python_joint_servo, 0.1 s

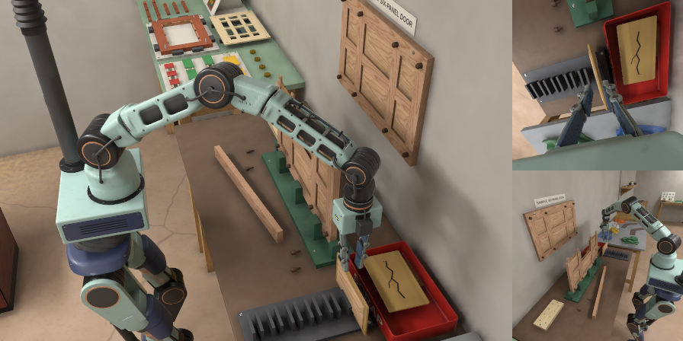R joints 21 55 -21 63 18 64 -135, 569 -341 962, -1 -2 -100, 100 6 -1, 24. Torso joints 409. Base. Camera 199 -1180 1953, 14 77 -62, 98 -21 -5
arm.servo_j([0.366, 0.963, -0.366, 1.108, 0.306, 1.120, -2.348])
arm.gripper.move(0.024)
torso.move(0.409)
base.move(0.000, 0.000, 0.000)

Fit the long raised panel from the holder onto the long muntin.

arm.servo_j([0.375, 0.989, -0.356, 1.110, 0.309, 1.081, -2.352])
